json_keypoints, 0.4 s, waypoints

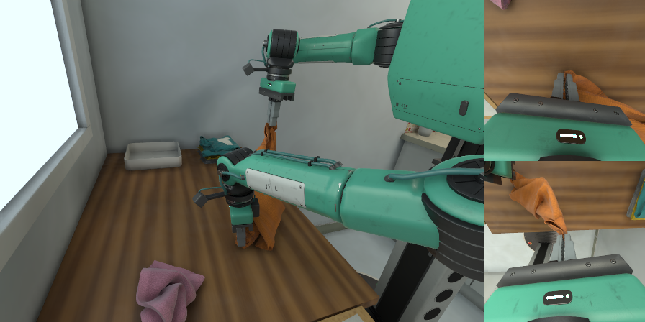R 464 -194 1057, 0 -1 -100, 28 -96 1, 3. L 579 17 804, -11 1 -99, -8 -100 0, 6. Base. Camera 697 457 1227, -21 -89 -41, -98 19 8
{"right": {"points": [464.4, -192.7, 1177.1, 461.0, -182.4, 1057.0, 467.6, -204.8, 1057.2]}, "left": {"points": [592.0, 16.2, 923.3, 577.7, 4.4, 804.0, 579.8, 30.0, 804.0]}, "base": [0.0, 0.0, 0.000]}

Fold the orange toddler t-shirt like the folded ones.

{"right": {"points": [481.3, -190.0, 1192.5, 480.2, -180.4, 1072.4, 485.7, -200.3, 1072.5]}, "left": {"points": [590.6, 28.7, 929.6, 579.4, 15.5, 810.0, 579.9, 42.7, 810.1]}, "base": [-0.1, 0.0, 0.000]}
